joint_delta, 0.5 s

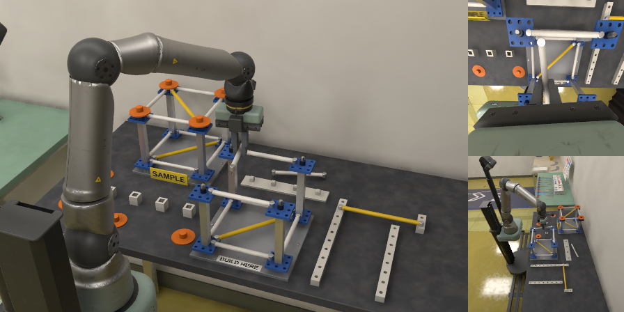R joints -3 9 -34 106 5 67 -39, 424 -198 272, 0 0 -100, 12 -99 0, 11. Torso joints 530. Base. Camera -714 -633 1032, 78 31 -54, 36 -93 -2

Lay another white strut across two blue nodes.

R445471531592484429648489
